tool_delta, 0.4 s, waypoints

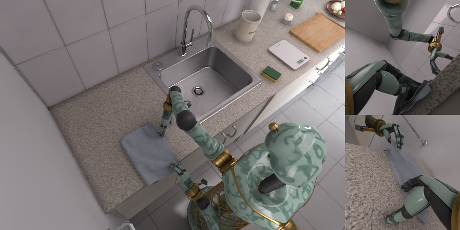R 18 943 495, 1 100 0, -47 0 -88, 70, tips 13 -2 105, 18 80 105, 4 81 106. L 49 925 299, -71 25 66, 18 97 -17, 0, tips 13 -33 105, 18 -44 105, 4 -42 105. Camera 1867, 4 85 52, 100 -5 0

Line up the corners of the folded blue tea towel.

R500499502501500500499t500500500i500500500m500501500 L518503498494501501500t501492498i499504499m500502499
